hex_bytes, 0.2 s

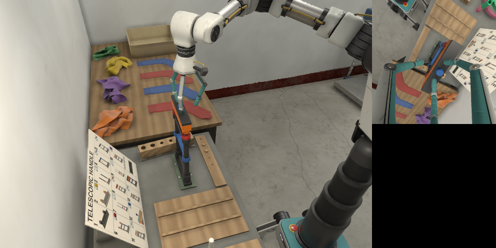R -10 574 780, -2 100 0, -97 -2 -25, 62, tips 0 -38 200, 32 19 199, -32 19 199. Base. Camera 951, -1 65 76, 100 2 0

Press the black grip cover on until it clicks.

806806761800800800A278008008008008008008008008007FB7FF800
